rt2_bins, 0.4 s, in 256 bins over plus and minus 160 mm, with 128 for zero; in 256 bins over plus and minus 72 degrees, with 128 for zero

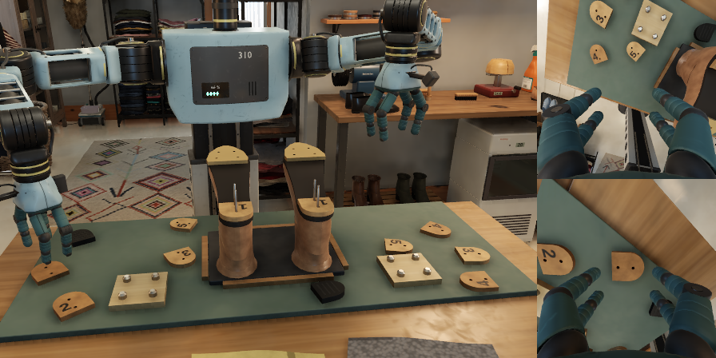R 477 -405 953, 0 0 -100, -84 -55 0, 67, tips 18 -41 131, 19 41 131, -19 42 131, -19 -41 131. L 470 274 1125, 0 0 -100, 28 -96 0, 66, tips 19 41 131, 19 -41 131, -19 -41 131, -19 41 131. Base. Camera 1301 -177 1383, -90 21 -37, 23 97 0

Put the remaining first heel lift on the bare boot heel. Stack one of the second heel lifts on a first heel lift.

0 123 123 128 128 128 195 101 128 128 128 128 128 128 128 128 128 128 128 128 128 128 128 128 128 128 105 128 128 128 128 128 128 128 128 128 128 128 128 128 128 128
